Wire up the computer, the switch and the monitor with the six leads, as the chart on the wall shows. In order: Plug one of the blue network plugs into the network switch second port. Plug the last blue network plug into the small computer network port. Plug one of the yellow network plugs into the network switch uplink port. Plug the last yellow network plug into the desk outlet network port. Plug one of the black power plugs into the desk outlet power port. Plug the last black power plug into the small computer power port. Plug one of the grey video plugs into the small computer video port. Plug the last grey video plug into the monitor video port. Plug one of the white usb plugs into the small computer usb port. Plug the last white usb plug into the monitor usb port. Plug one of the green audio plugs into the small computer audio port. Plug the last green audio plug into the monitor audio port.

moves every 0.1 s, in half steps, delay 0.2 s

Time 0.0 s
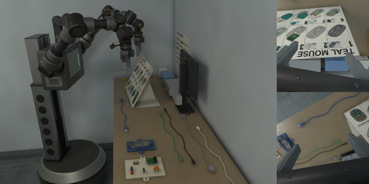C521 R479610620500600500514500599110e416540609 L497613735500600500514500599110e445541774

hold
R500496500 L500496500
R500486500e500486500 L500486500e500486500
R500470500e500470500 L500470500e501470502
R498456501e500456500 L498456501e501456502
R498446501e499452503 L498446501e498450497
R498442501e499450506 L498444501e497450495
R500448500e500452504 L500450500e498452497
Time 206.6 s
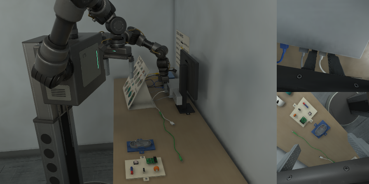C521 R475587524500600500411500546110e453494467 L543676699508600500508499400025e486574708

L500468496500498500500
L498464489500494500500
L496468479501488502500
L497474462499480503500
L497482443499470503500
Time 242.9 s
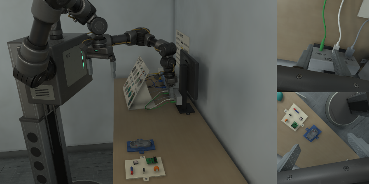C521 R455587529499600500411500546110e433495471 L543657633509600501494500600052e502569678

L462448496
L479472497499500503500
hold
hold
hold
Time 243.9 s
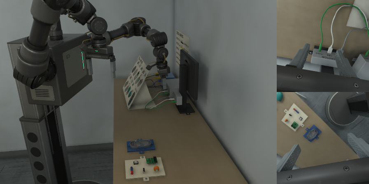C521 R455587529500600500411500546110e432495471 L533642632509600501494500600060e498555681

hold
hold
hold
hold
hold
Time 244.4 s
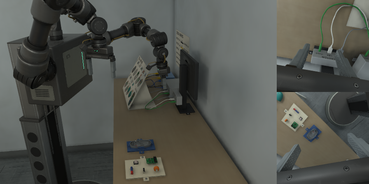C521 R455587529500600500411500546110e432495471 L533642632508600501494500600060e498555681

hold
hold
hold
hold
hold
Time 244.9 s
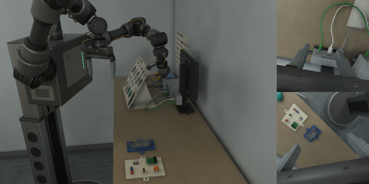C521 R455587529500600500411500546110e432495471 L533642632508600501494500600060e498555681

done
